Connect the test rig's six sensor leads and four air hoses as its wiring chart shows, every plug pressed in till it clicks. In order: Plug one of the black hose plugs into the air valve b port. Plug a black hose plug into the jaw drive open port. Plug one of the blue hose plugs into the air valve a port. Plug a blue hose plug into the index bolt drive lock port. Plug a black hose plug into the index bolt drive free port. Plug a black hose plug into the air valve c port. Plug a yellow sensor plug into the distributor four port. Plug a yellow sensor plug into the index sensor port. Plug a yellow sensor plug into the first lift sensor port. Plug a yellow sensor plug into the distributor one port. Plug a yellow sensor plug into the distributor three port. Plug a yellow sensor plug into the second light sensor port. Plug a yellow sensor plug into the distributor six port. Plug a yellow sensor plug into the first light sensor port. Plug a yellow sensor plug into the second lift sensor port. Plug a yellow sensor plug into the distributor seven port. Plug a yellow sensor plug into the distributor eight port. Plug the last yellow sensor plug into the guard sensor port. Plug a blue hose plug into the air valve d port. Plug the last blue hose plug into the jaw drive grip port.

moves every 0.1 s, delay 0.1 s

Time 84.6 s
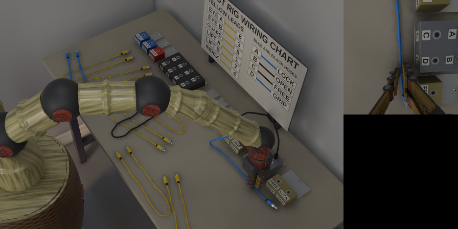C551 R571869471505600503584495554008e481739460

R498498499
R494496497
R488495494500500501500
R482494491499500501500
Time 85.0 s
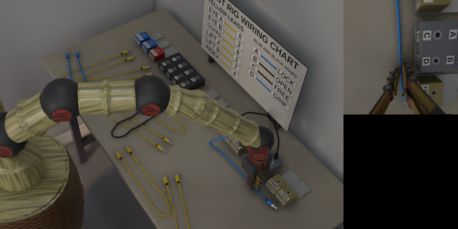C551 R570869470505600503584495554008e481738460

R477496489499500502500
R475496488499500502500
R475498488498500503500
R480503490
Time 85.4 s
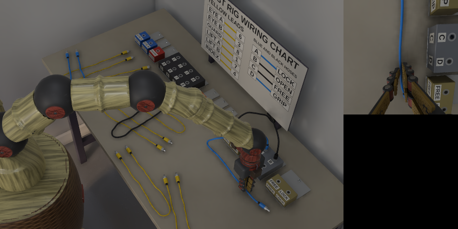C551 R562868466503600502584497554008e478731458

R486506493499500502500
R492508497
R497506499500500500520
R499503500
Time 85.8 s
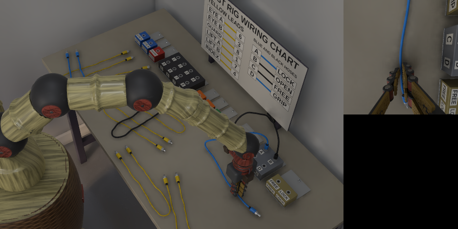C551 R555870463500600500584500554008e477730458

R499499500500500500500
hold
hold
R499500500
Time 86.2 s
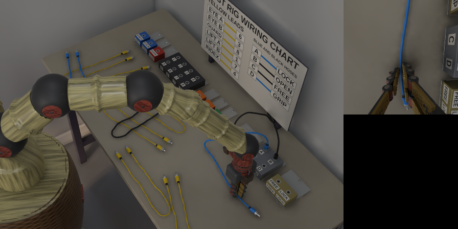C551 R555871463500600500584500554011e477731458

hold
hold
R499500499500500500504
R499495499
